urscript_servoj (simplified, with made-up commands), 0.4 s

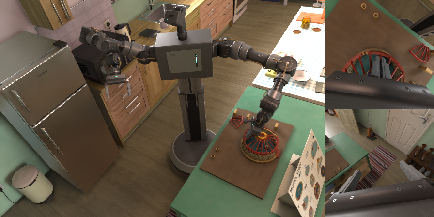R joints 4 118 22 144 -51 -5 -47, 444 -381 532, 75 16 -64, 37 -91 20, 110. L joints 84 61 -112 99 -53 12 -150, 449 361 145, -5 -35 -93, -99 14 1, 4. Torso joints 904. Base. Camera 1461 110 1437, -69 -17 -70, -9 98 -15
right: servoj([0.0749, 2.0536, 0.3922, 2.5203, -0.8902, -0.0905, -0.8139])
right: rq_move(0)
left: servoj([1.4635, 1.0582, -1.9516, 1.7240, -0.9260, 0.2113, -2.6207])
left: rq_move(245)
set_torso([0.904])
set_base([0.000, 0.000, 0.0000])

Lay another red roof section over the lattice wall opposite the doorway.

left: servoj([1.4601, 1.0535, -1.9515, 1.7188, -0.9217, 0.2085, -2.6262])
left: rq_move(255)
set_base([0.000, 0.000, -0.0004])
